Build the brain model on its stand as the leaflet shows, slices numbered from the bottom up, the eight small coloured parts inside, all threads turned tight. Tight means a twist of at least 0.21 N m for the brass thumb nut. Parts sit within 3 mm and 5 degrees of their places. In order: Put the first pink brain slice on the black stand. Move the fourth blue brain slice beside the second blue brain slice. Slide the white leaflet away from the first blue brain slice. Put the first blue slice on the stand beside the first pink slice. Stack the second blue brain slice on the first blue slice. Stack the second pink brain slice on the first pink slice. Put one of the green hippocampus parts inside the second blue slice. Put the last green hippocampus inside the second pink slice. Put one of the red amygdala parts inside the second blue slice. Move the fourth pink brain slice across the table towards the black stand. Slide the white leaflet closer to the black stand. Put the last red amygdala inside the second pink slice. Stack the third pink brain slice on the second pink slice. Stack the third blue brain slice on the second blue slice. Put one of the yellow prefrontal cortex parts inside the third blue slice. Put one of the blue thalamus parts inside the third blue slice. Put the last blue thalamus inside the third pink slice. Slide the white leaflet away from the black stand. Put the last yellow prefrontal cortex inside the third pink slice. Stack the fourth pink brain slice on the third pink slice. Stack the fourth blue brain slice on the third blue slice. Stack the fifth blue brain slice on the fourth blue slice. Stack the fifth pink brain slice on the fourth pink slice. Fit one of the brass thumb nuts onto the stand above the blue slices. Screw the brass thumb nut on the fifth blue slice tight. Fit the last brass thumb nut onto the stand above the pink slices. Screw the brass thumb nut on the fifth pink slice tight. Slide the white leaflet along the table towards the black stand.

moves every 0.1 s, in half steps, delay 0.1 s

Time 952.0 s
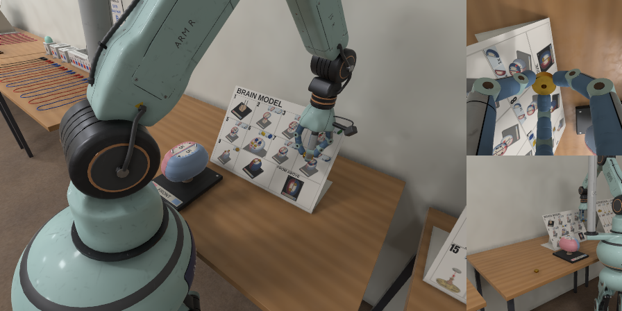C535 R558602397499600500402499481024t500480647i517510646m482510647e508481359

Ri489492495m514489492 B448524501
B444526501
B441527500
B438529500
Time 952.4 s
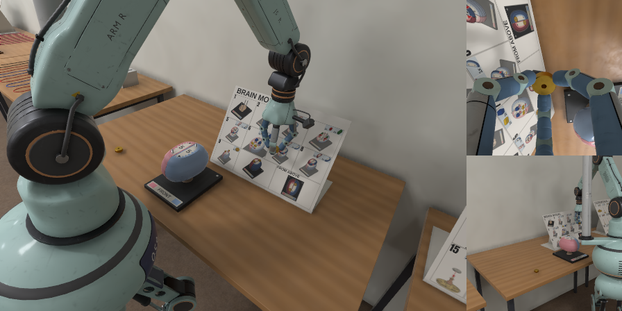C535 R533602405499600500402499481024t500480647i517510646m482510647e485481366

B438529500
B439528500
B442526500
R504500498 B445525501
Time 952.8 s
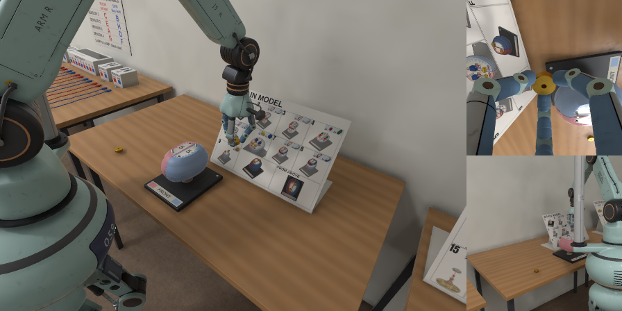C535 R502602414499600500402499481024t500480647i517510646m482510647e450481376

B451523501
B457520500
B464517500
B473513500
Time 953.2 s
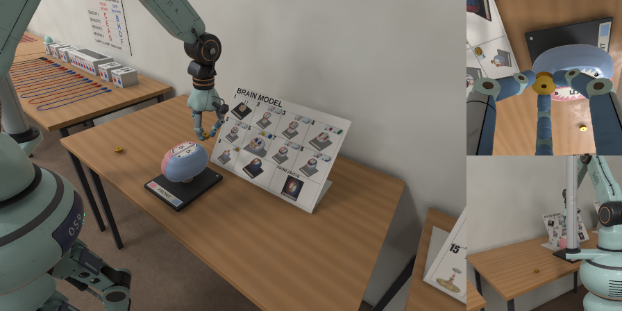C535 R483602420499600500402499481024t500480647i517510646m482510647e433481381

B482508500
B491504500
hold
hold
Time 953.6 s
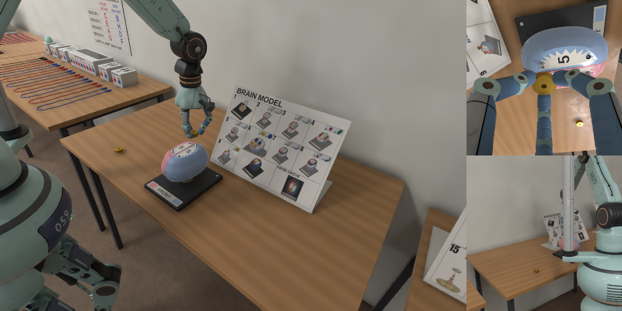C535 R476602422499600500402499481024t500480647i517510646m482510647e424481384

hold
hold
R499502499
R501516499501500499500
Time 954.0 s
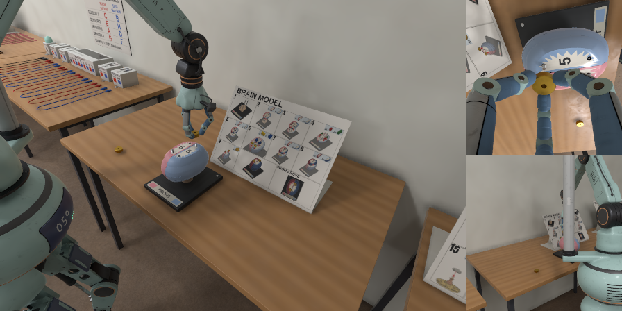C535 R476602422499600500402499481024t500480647i517510646m482510647e425481384

R504530498
R503524497501500499500
hold
hold
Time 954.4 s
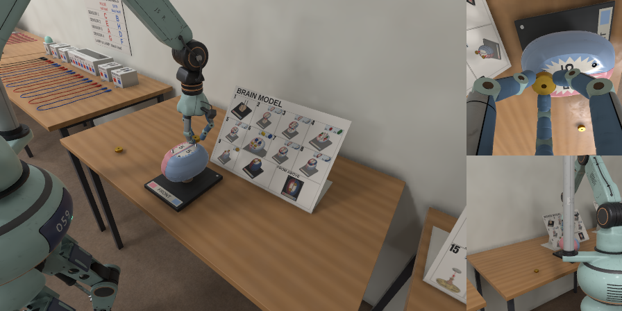C535 R477607422500600501402500481024t500480647i517510646m482510647e426483385

hold
hold
R501502501
R503506503
R503508503
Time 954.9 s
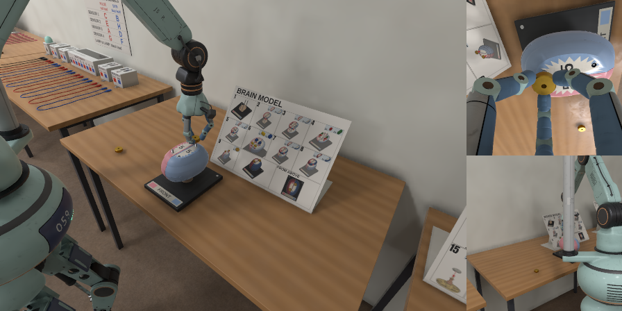C535 R477607422500600501402500481024t500480647i517510646m482510647e427483385

R500510500i489493495m514488492
R500510500
R500510500
R500500500
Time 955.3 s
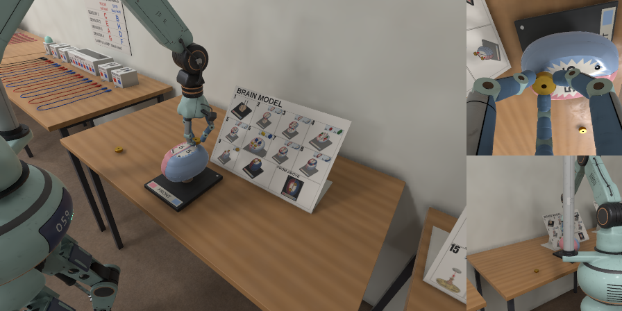C535 R477609422500600501402500481024t500480647i517510646m482510647e427484386

hold
hold
hold
R501498501
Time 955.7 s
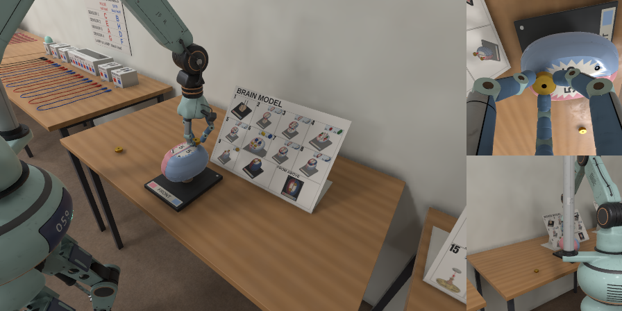C535 R477609422500600501402500481024t500480647i517510646m482510647e427484386

hold
hold
R503486500
R503474500
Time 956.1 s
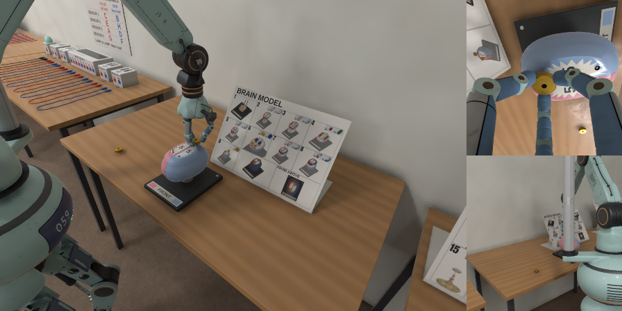C535 R477609422500600501402500481024t500480647i517510646m482510647e427484386

R500478500
hold
hold
hold
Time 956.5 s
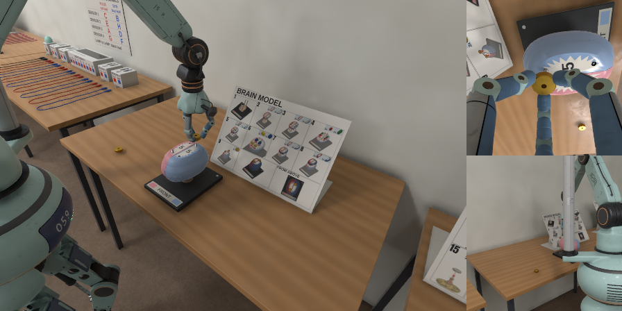C535 R477605422500600501402501481024t500480647i517510646m482510647e426482384

R499502499
R499504499
R497508500
R497510500
R499510499
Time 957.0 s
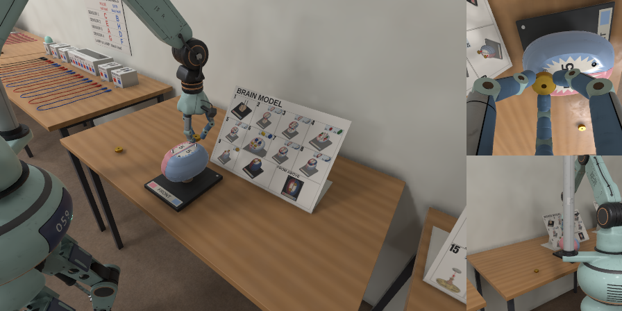C535 R477606422500600501402500481024t500480647i517510646m482510647e426483385

R500508500t499513494i490493495
R500510500
R500510500
R500510500
